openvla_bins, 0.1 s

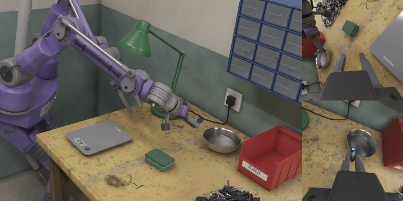R 165 92 1441, 57 47 67, 70 14 -70, 12. L -64 29 1487, 45 87 -19, -86 48 16, 36. Camera 824, 9 -89 -45

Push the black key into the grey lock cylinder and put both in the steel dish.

145 133 134 134 137 146 0 127 123 129 124 129 128 116
